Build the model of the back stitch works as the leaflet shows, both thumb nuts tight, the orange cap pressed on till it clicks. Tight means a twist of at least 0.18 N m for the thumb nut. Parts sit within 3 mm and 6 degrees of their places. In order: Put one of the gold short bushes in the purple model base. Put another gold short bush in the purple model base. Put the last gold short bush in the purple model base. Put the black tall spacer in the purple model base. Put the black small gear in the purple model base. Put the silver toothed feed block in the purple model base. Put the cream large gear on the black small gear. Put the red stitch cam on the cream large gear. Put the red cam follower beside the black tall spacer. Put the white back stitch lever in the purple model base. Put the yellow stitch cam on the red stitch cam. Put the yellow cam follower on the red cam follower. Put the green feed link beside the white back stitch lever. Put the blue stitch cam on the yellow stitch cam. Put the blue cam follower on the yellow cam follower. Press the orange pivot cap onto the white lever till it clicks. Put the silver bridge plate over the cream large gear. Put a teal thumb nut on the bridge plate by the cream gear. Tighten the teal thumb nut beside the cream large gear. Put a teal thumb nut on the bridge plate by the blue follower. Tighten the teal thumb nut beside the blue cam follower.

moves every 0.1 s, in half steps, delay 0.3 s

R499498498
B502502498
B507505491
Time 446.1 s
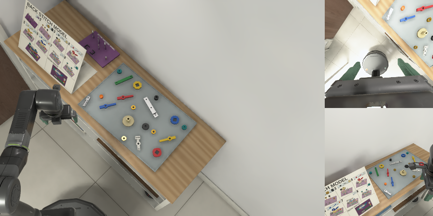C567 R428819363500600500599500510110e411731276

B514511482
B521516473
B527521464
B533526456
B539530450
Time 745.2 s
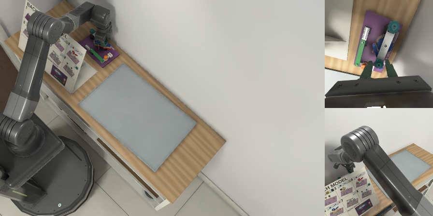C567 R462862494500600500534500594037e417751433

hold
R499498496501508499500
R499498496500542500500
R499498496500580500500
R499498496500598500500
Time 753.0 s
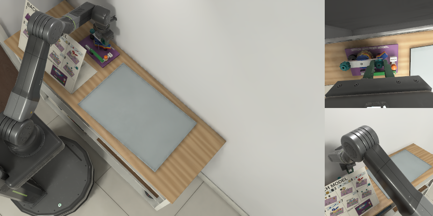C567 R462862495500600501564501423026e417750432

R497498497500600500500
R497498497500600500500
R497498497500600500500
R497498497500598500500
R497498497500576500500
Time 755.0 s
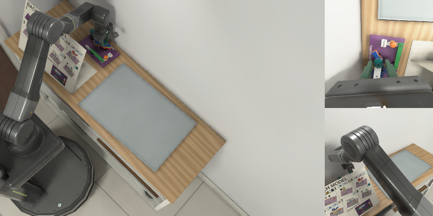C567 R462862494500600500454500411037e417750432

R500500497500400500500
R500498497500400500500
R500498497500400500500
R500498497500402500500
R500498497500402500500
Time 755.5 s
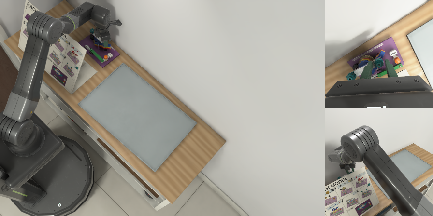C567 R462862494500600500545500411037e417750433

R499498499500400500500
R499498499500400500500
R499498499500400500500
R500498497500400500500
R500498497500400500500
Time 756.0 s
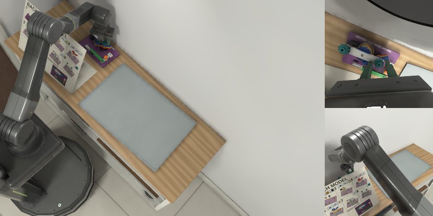C567 R462862494500600500599500483037e417750432

R500498497500400500500
R500498497501400499500
R500498497501408499500
R499498499500442500500
hold
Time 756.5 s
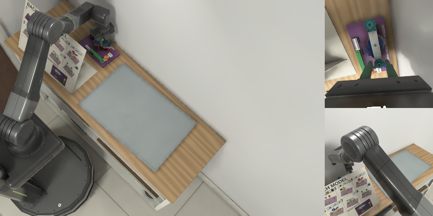C567 R462862494500600500571500570037e417751433

hold
R500498497500500500464
hold
hold
hold
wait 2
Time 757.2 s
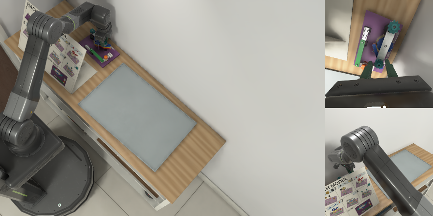C567 R462862494500600500534500594037e417751433

hold
hold
R500498497500508500500
R500498497500542500500
R500498497500578500500
R499498496500596500500
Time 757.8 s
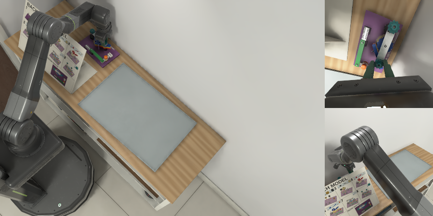C567 R462862494500600500534500594026e417751433

R499498496500600500500
R499498496500600500500
R499498496500600500500
R499498496500600500500
R499498496500600500500
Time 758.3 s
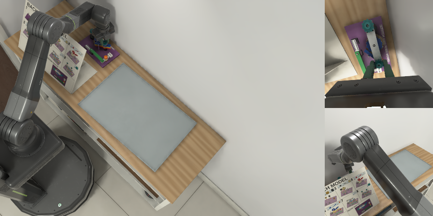C567 R462862495500600500586500552026e417751433

R499498496500600500500
R499498496500600500500
R499498496500600500500
R497498497500600500500
R497498497500600500500
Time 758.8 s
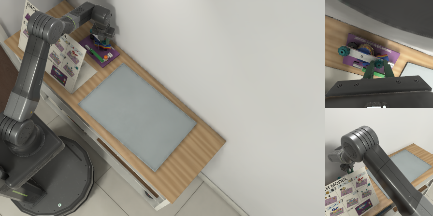C567 R462862495500600500592500461026e417751433

R497498497500600500500
R497498497500600500500
R497498497499600501500
R497498497499600501500
R497498497500600500500
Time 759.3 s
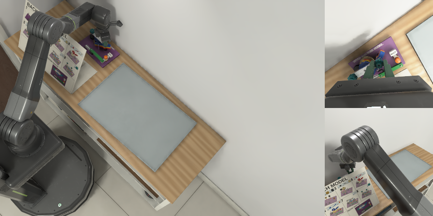C567 R463862494500600501522501403026e417750432

R497498497500600500500
R497498497500592500500
R497498497500558500500
hold
hold
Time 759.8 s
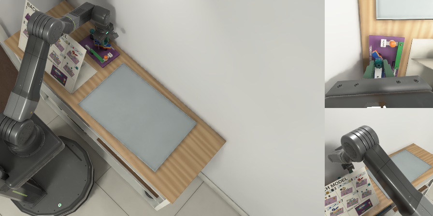C567 R463862494500600500434500425026e417750432

hold
R496498498500500500512
hold
hold
hold
hold
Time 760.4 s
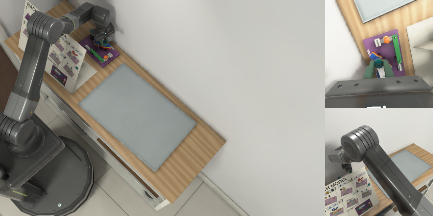C567 R462862494500600500417501445026e417750432

R501500499
R501500499500476500500
R500498497500438500500
R500496497500410500500
R500498497500400500500
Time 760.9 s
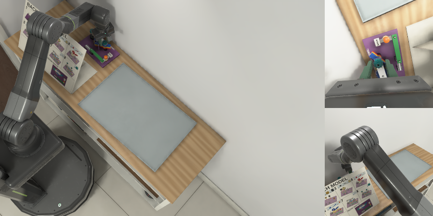C567 R462862494500600500418500442038e417750433

R500498497500400500500
R500498497500400500500
R499498499500400500500
R499498499500400500500
R500498497500400500500
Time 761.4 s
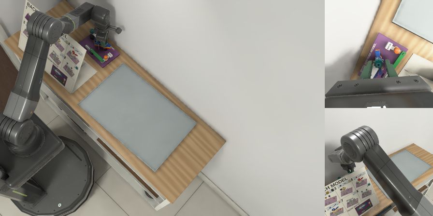C567 R462862494500600500490500401038e417750433

R500498497500400500500
R500498497500402500500
R499498499500402500500
R500498497500400500500
R500500497500400500500
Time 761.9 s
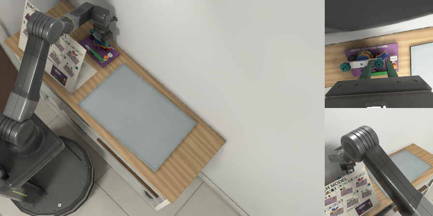C567 R462862494500600500575500433038e417750432

R500498497500400500500
R499498499500400500500
R500498497500400500500
R500498497500400500500
R500498497501400499500
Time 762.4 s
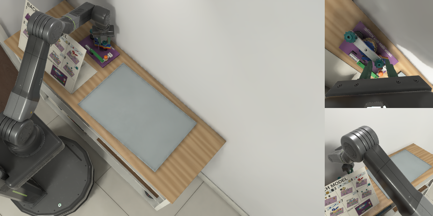C567 R462862494500600500598500521038e417751433

R499498499501400499500
R499498499500422500500
R500498497500464500500
R500498497500492500500
R500498497
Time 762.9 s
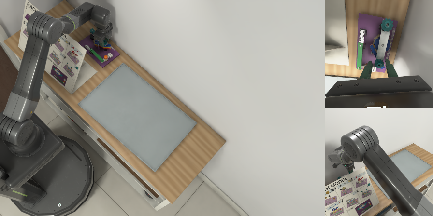C567 R462862494500600500542500591038e417750433

R500498497500500500463
hold
hold
hold
hold
hold
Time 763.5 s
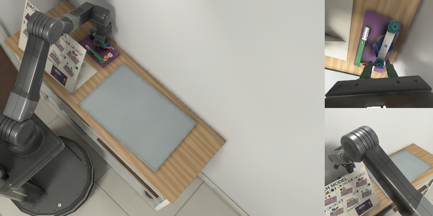C567 R462862494500600500534500594037e417751433

R499498496500522500500
R499500496500562500500
R499500496500590500500
R499500496500598500500
R499500496500600500500
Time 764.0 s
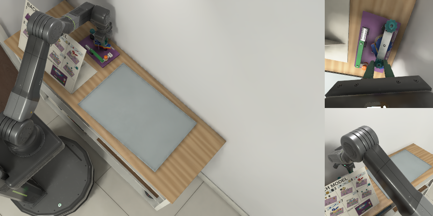C567 R462862494500600500545500589026e417750433

R499500496500600500500
R499500496500600500500
R499498496500600500500
R499498496500600500500
R499498496500600500500
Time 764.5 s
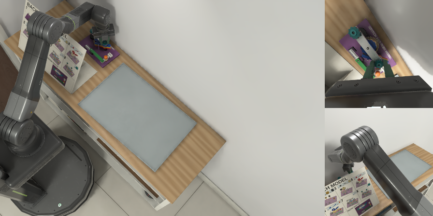C567 R462862495500600500598500518026e417751433

R497498497500598500500
R497498497500598500500
R497498497500600500500
R497498497500600500500
R497498497500600500500
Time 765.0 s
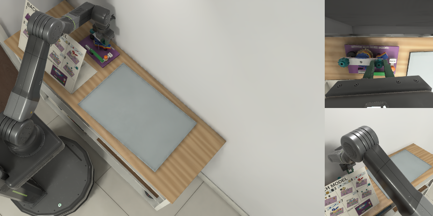C567 R462862494500600500574500432026e417751433

R497498497500600500500
R497498497500600500500
R497498497500600500500
R497498497500578500500
R497498497501540501500
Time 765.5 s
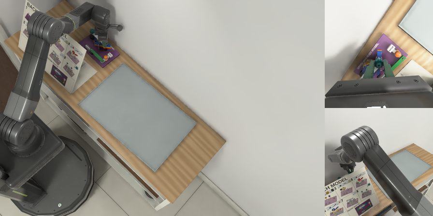C567 R462862494500600500490500401026e417751433

hold
R500498497500506500500
hold
hold
R499498496500502500511
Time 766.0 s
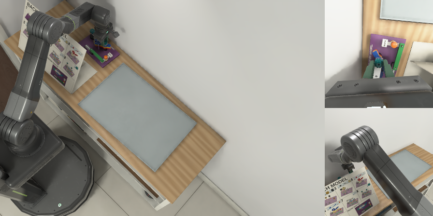C567 R462862495500600500449500414026e417750433

hold
hold
R500498497
hold
hold
hold
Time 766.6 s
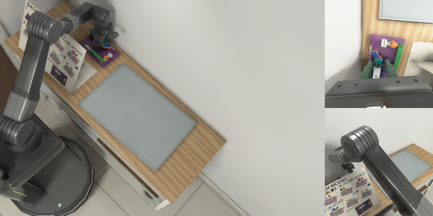C567 R462862494500600500448500415037e417750433

R500486497
R500472497500496500500
R496462496500480500500
R492458497500460500500
R487456495500444500500
R486458494500434500540
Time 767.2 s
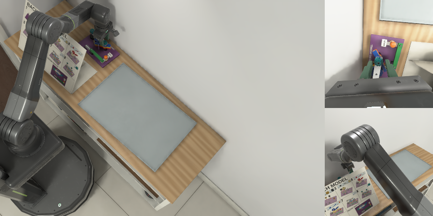C567 R462859494500600500450500413037e417749432

R486460494500430500540
R486460494500430500540
R485460495500432500540
R485460495500432500540
R486460494500432500529
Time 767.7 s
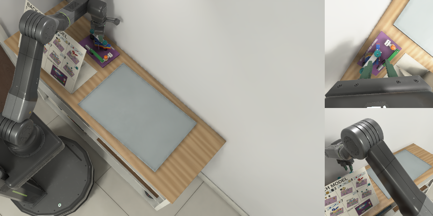C567 R459848493500600500505500400037e413743428

R488462492500434500500
R487466495500446500500
R487472495499462501500
R493484495499480501500
hold
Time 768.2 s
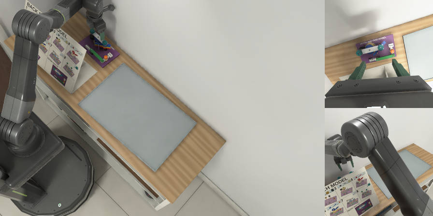C567 R455837492500600500563500422080e410737423

hold
hold
hold
hold
hold
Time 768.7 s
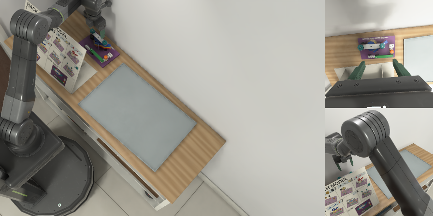C567 R454835492500600500572500431080e409736422

hold
hold
hold
hold
hold
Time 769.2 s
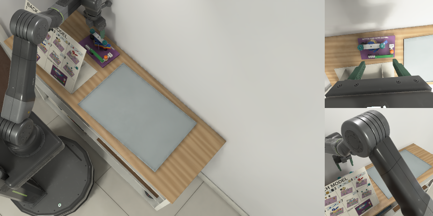C567 R454835492500600500572500431080e409736422

done
